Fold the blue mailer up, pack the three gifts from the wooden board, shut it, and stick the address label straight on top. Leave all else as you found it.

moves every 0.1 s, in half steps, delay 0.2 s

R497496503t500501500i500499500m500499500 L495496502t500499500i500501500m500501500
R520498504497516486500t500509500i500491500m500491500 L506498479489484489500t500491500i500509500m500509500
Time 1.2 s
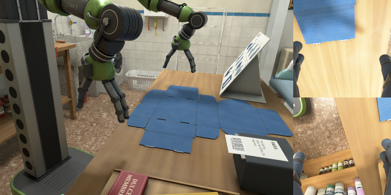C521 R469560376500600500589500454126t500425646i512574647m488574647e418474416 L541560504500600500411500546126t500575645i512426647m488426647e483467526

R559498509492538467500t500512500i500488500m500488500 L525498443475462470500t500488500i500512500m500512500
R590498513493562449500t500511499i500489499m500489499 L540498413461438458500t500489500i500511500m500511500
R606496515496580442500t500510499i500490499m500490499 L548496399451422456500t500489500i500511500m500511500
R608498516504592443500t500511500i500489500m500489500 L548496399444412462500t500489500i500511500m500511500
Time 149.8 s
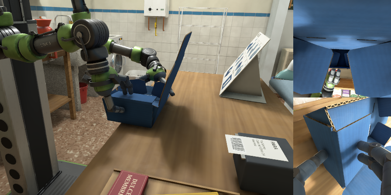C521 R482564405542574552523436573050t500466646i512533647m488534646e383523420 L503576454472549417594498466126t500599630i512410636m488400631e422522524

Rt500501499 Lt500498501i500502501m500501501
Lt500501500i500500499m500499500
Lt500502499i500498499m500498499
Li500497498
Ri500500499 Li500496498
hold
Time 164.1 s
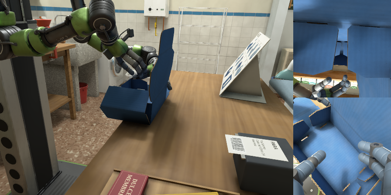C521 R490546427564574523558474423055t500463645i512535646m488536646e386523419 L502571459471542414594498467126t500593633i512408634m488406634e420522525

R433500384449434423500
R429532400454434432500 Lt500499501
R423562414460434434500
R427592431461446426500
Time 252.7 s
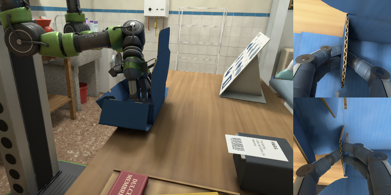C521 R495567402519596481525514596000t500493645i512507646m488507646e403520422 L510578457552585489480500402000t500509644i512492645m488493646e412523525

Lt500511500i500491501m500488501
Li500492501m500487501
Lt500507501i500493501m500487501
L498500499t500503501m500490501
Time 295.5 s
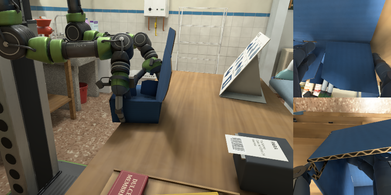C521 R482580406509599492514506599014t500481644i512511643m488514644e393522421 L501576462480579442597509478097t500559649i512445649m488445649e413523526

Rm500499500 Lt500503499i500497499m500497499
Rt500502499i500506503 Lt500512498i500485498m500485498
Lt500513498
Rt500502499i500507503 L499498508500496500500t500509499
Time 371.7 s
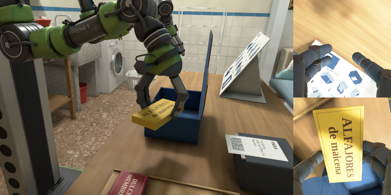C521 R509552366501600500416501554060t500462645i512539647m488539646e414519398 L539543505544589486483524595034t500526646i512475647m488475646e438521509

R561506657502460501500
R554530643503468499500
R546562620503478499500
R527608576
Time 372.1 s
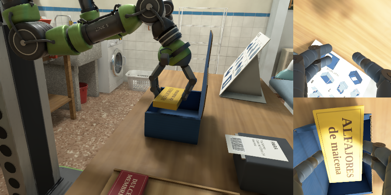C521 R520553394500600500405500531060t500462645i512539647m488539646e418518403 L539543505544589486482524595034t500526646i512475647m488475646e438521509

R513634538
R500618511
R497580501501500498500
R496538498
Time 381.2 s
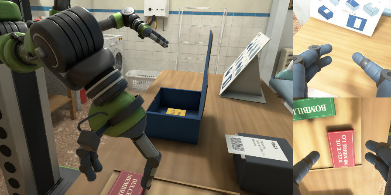C521 R489565320500600501404500528078t500452645i512547647m488547646e411518384 L522533516584553497496501400034t500526646i512475647m488475646e397521505

R501542509t500505500i500497500
R497528501t500503500
Rt500506500i500496500m500496500
Rt500500501i500499500m500499500
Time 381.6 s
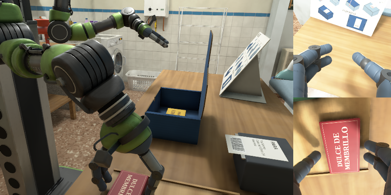C521 R491576325500600500404500528072t500455645i512545647m488544646e410519387 L522534516584553497496501400034t500526646i512475647m488475646e397521505

Rt500499500
Rt500504500i500496500m500496500
R499498502t500505500i500495500m500495500
Rt500505500i500495500m500495500
Rt500505500i500495500m500495500
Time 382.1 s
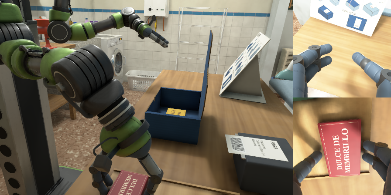C521 R491577324501600500404501528068t500457645i512543647m488542646e410519387 L522534516584553497496501400034t500526646i512475647m488475646e397521505

Rt500505500i500495500m500499500
Rt500503500i500498500m500498500
Rt500510498i500492499m500492499
Rt500518496i500486498m500485498
Rt500520495i500484497m500484497
Rt500520495i500483497m500482497
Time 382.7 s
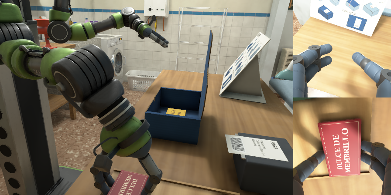C521 R491577324501600500404501528058t500463645i512538647m488538646e410519387 L522534516584553497496501400034t500526646i512475647m488475646e397521505

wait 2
R497476501
R497450501500498500500
R499408502500482500500
R501380507500460500500
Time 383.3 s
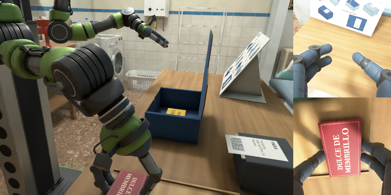C521 R491575324501600500404501528056t500464645i512538647m488537646e410519387 L522534516584553497496501400034t500526646i512475647m488475646e397521505

R513378536500436500500
R525400571500420500500
R539440606500410500500
R549474628500408500500
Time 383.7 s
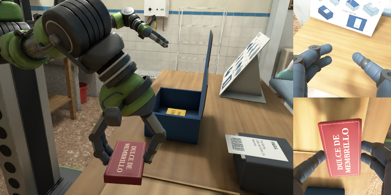C521 R492557328501600500400501502056t500464645i512538647m488537646e411518385 L522533516584553497496501400034t500526646i512475647m488475646e397521505

R553494640502406501500
R553502645502406501500
R552502647502406501500
R551500646502406501500
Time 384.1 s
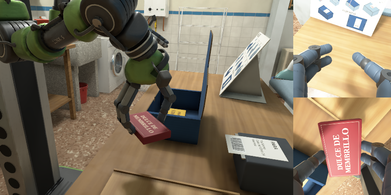C521 R501552349500600499414500449056t500464645i512538647m488537646e416517387 L522534516584553497496501400034t500526646i512475647m488475646e397521505

R548498647502406501500
R545498648503412499500
R545498648503438499500
R544502647503468499500
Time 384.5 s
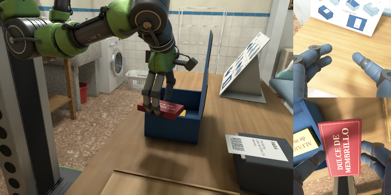C521 R510552375500600499456499410056t500464645i512538647m488537646e423515391 L522534516584553497496501400034t500526646i512475647m488475646e397521505

R540518640
R536542625
R524582583
R512610544
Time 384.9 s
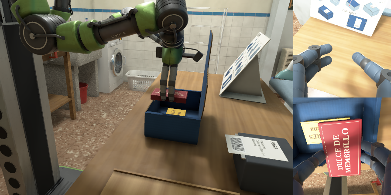C521 R519554400500600500475500403056t500464645i512538647m488537646e430513397 L522534516584553497496501400034t500526646i512475647m488475646e397521505

R501604513
R497572501
R497536497
hold
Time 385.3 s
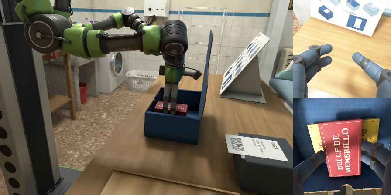C521 R521571408500600500475500403056t500464645i512538647m488537646e431513401 L522534516584553497496501400034t500526646i512475647m488475646e397521505

hold
R497498501
hold
Rt500515497i500487498m500486498
Rt500505500i500495500m500495500
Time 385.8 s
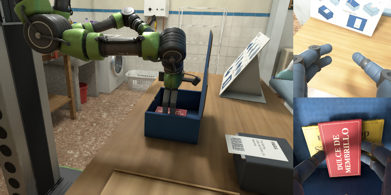C521 R521574408500600500475501403056t500464645i512538647m488537646e431513401 L522534516584553497496501400034t500526646i512475647m488475646e397521505

Rt500499500i500501500m500501500
Rt500498500i500502500m500502500
Rt500497500i500503500m500503500
Rt500497500i500504500m500504500
Rt500494500i500505500m500505500
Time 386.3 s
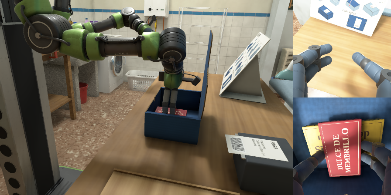C521 R521574408500600500475500403060t500462645i512539647m488539647e431513401 L522534516584553497496501400034t500526646i512475647m488475646e397521505

Ri500503500m500503500
hold
hold
R498494499
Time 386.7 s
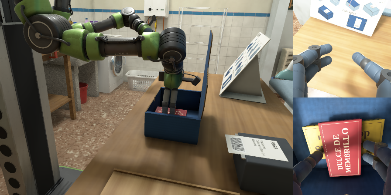C521 R521574408500600500475501403070t500457645i512544647m488544647e431513401 L522534516584553497496501400034t500526646i512475647m488475646e397521505

R498470499
R498440499t500505501i500496500m500496500
R497414497504500500500i500490500m500495500
R496404490514500497500t500505500i500495500m500495500
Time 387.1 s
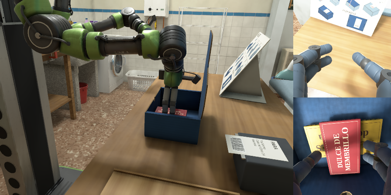C521 R521571408500600501475501403071t500456645i512544647m488544647e431513401 L522534516584553497496501400034t500526646i512475647m488475646e397521505

R485416462533500492500t500505500i500495500m500495500
R476440432552500489500t500505500i500497500m500495500
R468468405564500485500t500502500m500498500
R465488399565500483500t500508499i500493499m500494500
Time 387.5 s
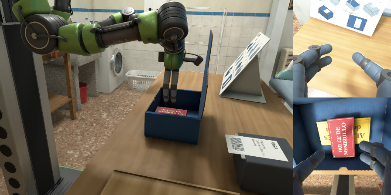C521 R520556405504599513475513404058t500462646i512537647m488538647e430513399 L522534516584553497496500400034t500526646i512475647m488475646e397521505

R474504427546500488500t500503500i500498500m500498500
R487514464t500499500i500501500
R495520491t500497500i500502500
R499522502500500500500
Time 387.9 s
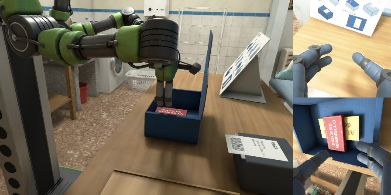C521 R515554390512589545478546414048t500468645i512532647m488534647e427513388 L522533516584553497496501400034t500526646i512475647m488475646e397521505

R498524504
R497526501
R496526500
R496530500
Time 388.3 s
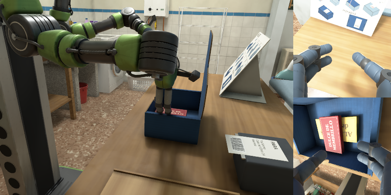C521 R515558390512588546478547415051t500465645i512533646m488533647e427513387 L522534516584553497496500400034t500526646i512475647m488475646e397521505

Ri500505501m500505501
R497526503i500508501m500508501
Ri500510502m500510502
Ri500512502m500512502
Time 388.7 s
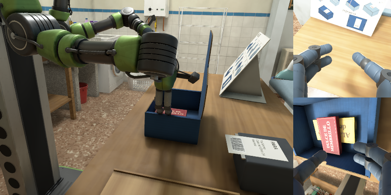C521 R515559390512589544478546414045t500465645i512527645m488527645e428513387 L522533516585553497496500400034t500526646i512475647m488475646e397521505

Ri500513502m500514502
R497522503i500514502m500515502
R497524501i500515502m500516502
R496522500i500516502m500517502
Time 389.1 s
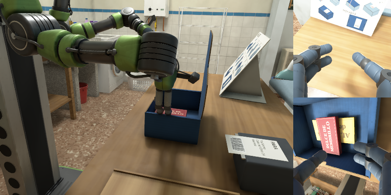C521 R515559390512589543478545413046t500465645i512528645m488528645e427513387 L522533517585553497496500400034t500526646i512475647m488475646e397521505

R496506500i500517502m500517502
R497484503i500518502m500518502
R497466501i500517502m500517502
R494454493504498495500m500512501
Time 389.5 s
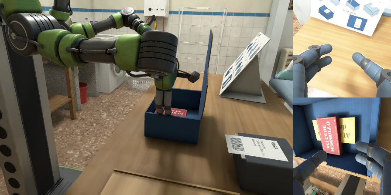C521 R515559390512589543478545413051t500465645i512533647m488533646e427513387 L522534517585553497496500400034t500526646i512475647m488475646e397521505

R479454457488490476500i500497500m500497500
R463468420472482452500i500490499m500490499
R455480398448474431500i500489499m500489499
R455488398431468420500m500493499
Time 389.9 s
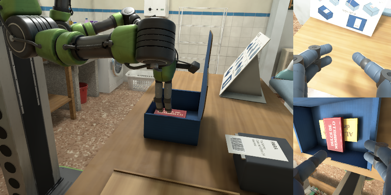C521 R514552386517589541484544412062t500465645i512544648m488544648e426514387 L523534516584553497496501400034t500526646i512475647m488475646e397521505

R461490404414460424500i500496499
R467494411405450435500
R474500416400440453500m500499500
R480506421398430469500
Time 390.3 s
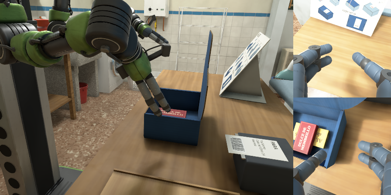C521 R507550367553584511516502401053t500465645i512535647m488535647e412519390 L522533516585553497496501400034t500526646i512475647m488475646e397521505

R486512423400422485500
R489516422405414500500
R490518418411408516500
R492520413421404530500
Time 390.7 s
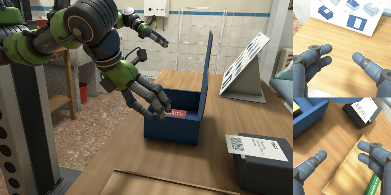C521 R504551352569572490549444433052t500465645i512534646m488535647e406521394 L522534516584553497496501400034t500526646i512475647m488475646e397521505

R494520405432402546500
R495522396446402558500
R496524382463402569500
R496526373475402572500
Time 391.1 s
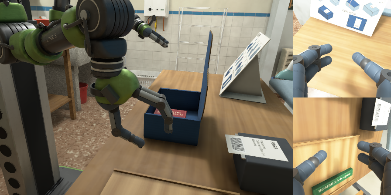C521 R503555336560580494580440502052t500465645i512534646m488534647e413519389 L522533516584553497496501400034t500526646i512475647m488475646e397521505

R495526370466398551500
R489526374454392522500
R484528379446386504500
R484526385445390497500
